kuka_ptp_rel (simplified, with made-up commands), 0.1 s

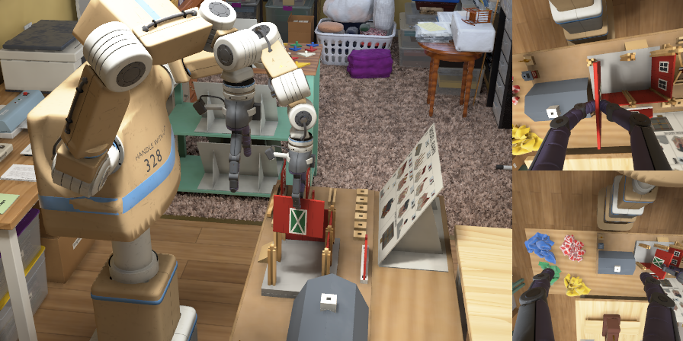R joints 158 18 -126 93 -85 61 57, 336 -235 535, 0 0 -100, 0 100 0, 126, tips 0 -74 146, 0 74 147. L joints 109 5 -111 82 -70 22 73, 416 90 273, -1 -6 -100, 9 99 -6, 0, tips 0 9 145, 0 -6 146. Torso joints 620. Base. Camera 574 -1473 1181, -15 87 -46, 99 16 -1

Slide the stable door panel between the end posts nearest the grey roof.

L: PTP_REL {A1 -0.68, A2 -1.94, A3 -0.24, A4 -2.22, A5 -0.34, A6 -0.21, A7 1.65}
L: GRIP(0.5)
